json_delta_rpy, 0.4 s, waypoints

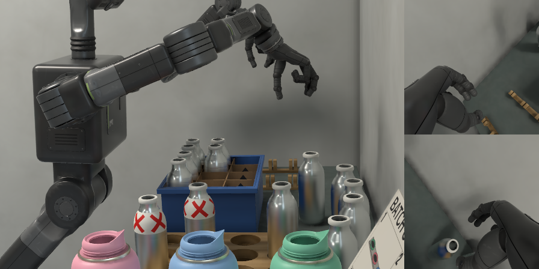R 548 80 1114, 3 1 -100, 92 38 3, 64, tips 15 7 124, 23 86 125, 6 86 125, -10 40 66, -21 40 59. L 445 443 1155, 1 0 -100, -97 26 -1, 26, tips 15 -27 124, 21 -68 126, 4 -67 125, -9 -33 67, -20 -33 62. Base. Camera 550 -1674 1384, -14 97 -21, 99 13 -5

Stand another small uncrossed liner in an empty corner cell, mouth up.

{"right": {"position": {"x": 5.5, "y": -1.9, "z": -3.2}, "rotation": {"roll": 0.1, "pitch": 0.3, "yaw": -0.1}, "grip": 0.66, "thumb": {"thumb_x": 0.1, "thumb_y": -0.1, "thumb_z": 0.0}, "index": {"index_x": 0.1, "index_y": 0.1, "index_z": 0.0}, "middle": {"middle_x": 0.1, "middle_y": 0.2, "middle_z": 0.0}, "ring": {"ring_x": 0.0, "ring_y": -0.1, "ring_z": 0.0}, "little": {"little_x": 0.3, "little_y": 0.1, "little_z": -0.6}}, "left": {"position": {"x": 5.8, "y": -2.1, "z": -1.7}, "rotation": {"roll": 0.1, "pitch": 0.3, "yaw": -0.1}, "grip": 0.26, "thumb": {"thumb_x": 0.7, "thumb_y": -0.9, "thumb_z": -0.5}, "index": {"index_x": 0.0, "index_y": -0.2, "index_z": 0.0}, "middle": {"middle_x": 0.0, "middle_y": 0.7, "middle_z": -0.8}, "ring": {"ring_x": -0.5, "ring_y": -0.3, "ring_z": 0.6}, "little": {"little_x": -0.1, "little_y": -0.5, "little_z": 0.3}}, "base": {"forward": 0.3, "left": -0.2, "turn_left": 0.0}}
